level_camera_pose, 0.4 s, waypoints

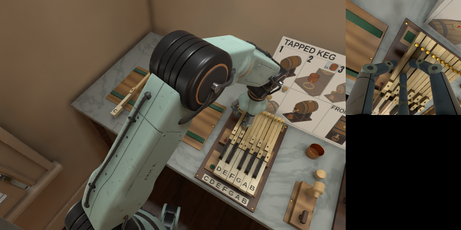R 254 683 433, -1 100 6, 86 4 -51, 30, tips 0 -23 146, 20 11 146, -20 11 146. Base. Camera 743, -2 84 55, 100 2 0
R564671358499600506586504449030t500500500i500500500m500500500 B500500500

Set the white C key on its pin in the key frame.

R556664363499600506585504448000t500509496i489493494m511494495
